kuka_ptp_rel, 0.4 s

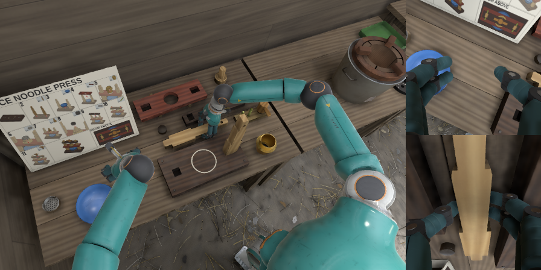R joints 95 63 -84 78 -81 58 55, 606 -233 25, 9 22 -97, -93 37 0, 34, tips 0 -25 145, 12 26 146, -12 26 147. L joints 127 56 -102 96 -108 59 -14, 661 123 202, 55 0 -83, 0 -100 0, 56, tips 0 37 146, 12 -36 147, -12 -36 147. Torso joints 388. Base. Camera 316 211 1020, 25 -38 -89, -73 -68 9

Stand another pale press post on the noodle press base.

R: PTP_REL {A1 1.82, A2 1.51, A3 0.68, A4 1.70, A5 0.57, A6 2.14, A7 0.81}
R: GRIP(17.5)
R: SET_thumb({thumb_x 0.0, thumb_y 12.0, thumb_z -5.4})
R: SET_index({index_x 0.0, index_y -9.2, index_z -2.5})
R: SET_middle({middle_x 0.0, middle_y -10.6, middle_z -3.5})
L: PTP_REL {A1 0.01, A2 0.06, A3 0.00, A4 0.10, A5 -0.04, A6 0.01, A7 0.05}
L: GRIP(56.3)
